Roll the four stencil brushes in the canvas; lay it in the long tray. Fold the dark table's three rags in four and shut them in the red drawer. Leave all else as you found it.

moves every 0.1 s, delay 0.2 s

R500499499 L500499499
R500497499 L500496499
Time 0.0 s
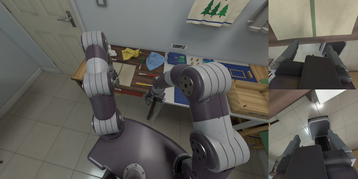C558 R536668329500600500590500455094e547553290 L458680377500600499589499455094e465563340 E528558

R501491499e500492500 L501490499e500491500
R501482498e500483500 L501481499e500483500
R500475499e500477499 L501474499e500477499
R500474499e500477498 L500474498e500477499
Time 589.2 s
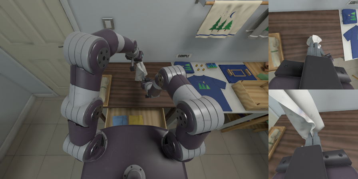C558 R520670386477548585597500526006e540577314 L506628389518586548597494475002e474544304 E500557

R506488489484501496500 L485503489496490497500
R505489489484501496500 L486504488495489497500
R503489489484501497500 L486505488495489497500
R502488489484500497500 L487505487495488497500
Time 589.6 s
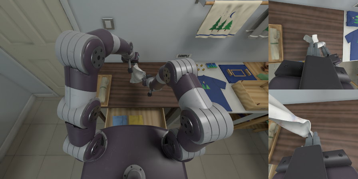C558 R523666383481564574597500525006e541565309 L500629385516587546598490486002e472542302 E500557

R502488489484500497500 L487504488496488497500
R503488490484500496500e498476510 L488504488496489497500e498498499
R503489493487501497500e496473521 L490503490496491497500e497497498
R503493495491501497500e496477521 L492503493497493498500e498499499
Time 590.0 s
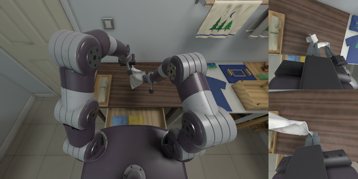C558 R525661378485582556597501524006e542557306 L494632379512590542599484506002e470540300 E500557

R504497495493501497500 L494502494498495499500e498498499
R504496494493500497500 L495501493498495499500
R501493492492500499500 L494501492498494498500
R499492490490500499500 L491502491497492497500
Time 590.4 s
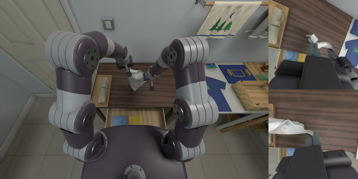C558 R526660375490590543597499524006e541550312 L491635376511591540597481517002e469540299 E500557

R499490491489500499500 L490503491496491497500
R501491493490500498500 L492503492497493498500
R502494495493500499500 L495501494498495499500
hold
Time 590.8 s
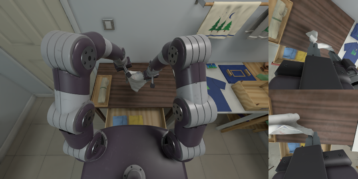C558 R526657372492595531597500524006e541548311 L488636373510592537594479528002e468540298 E500557

hold
hold
hold
hold
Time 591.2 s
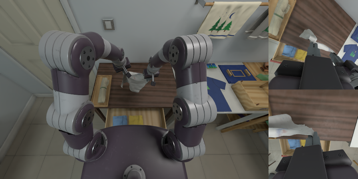C558 R527655371493597525597501524006e541547311 L487636372509593536592479532002e468539298 E500557

hold
hold
hold
hold
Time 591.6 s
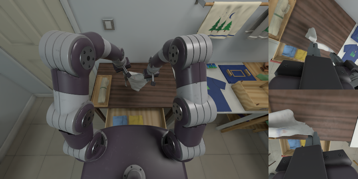C558 R527655371493597525597501524006e541547311 L487636372509593536592479532002e468539298 E500557

hold
hold
hold
hold
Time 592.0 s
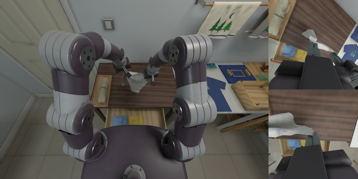C558 R527655371493597525597501524006e541547311 L487636372509593536592479532002e468539298 E500557

hold
hold
hold
hold
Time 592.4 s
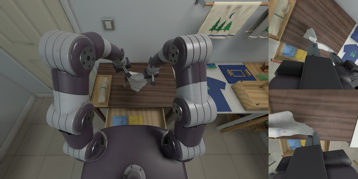C558 R527655371493597525597501524006e541547311 L487636372509593536592479532002e468539298 E500557

hold
hold
hold
hold
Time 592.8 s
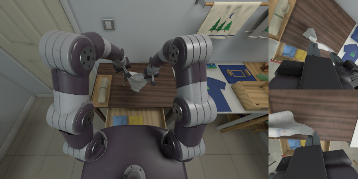C558 R527655371493597525597501524006e541547311 L487636372509593536592479532002e468539298 E500557

hold
hold
hold
hold
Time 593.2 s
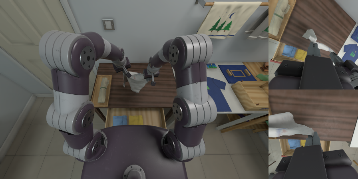C558 R527655371493597525597501524006e541547311 L487636372509593536592479532002e468539298 E500557

hold
hold
hold
hold
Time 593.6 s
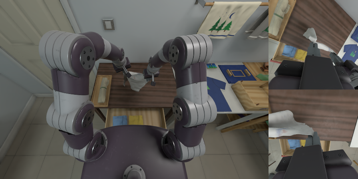C558 R527655371493597525597501524006e541547311 L487636372509593536592479532002e468539298 E500557

hold
hold
hold
hold
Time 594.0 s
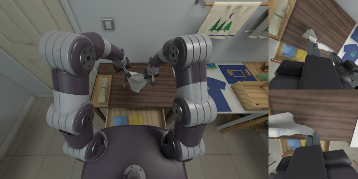C558 R527655371493597525597501524006e541547311 L487636372509593536592479532002e468539298 E500557

hold
hold
hold
hold
